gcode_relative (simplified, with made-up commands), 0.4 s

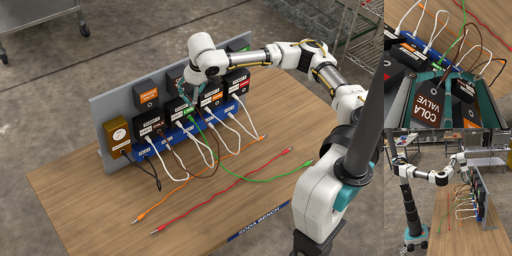R 648 -160 314, 22 -3 -97, 12 99 0, 7, tips 0 -17 199, 4 4 197, -6 4 197. Base. Camera -214 737 1492, 47 -50 -73, -73 -68 -1

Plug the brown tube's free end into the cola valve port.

G91 G1 X0.0 Y0.0 Z0.0 A0.0 B0.0 C0.0 S18.7
